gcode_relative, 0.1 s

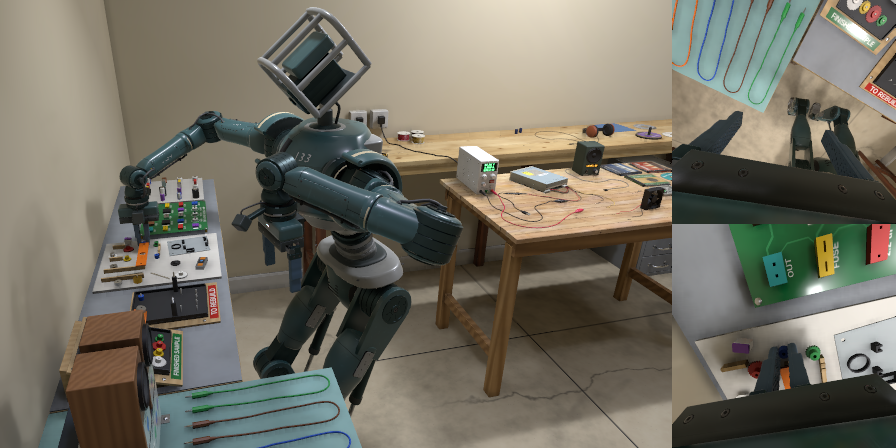R 433 -436 23, 1 0 -100, -97 26 -1, 13. L 283 289 232, 0 0 -100, 0 -100 0, 110. Base. Camera 647 1144 755, -45 -79 -41, -87 49 0

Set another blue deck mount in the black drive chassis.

T1 G91 G1 X-0.2 Y0.7 Z4.3 A0.0 B0.0 C0.0 S9.5
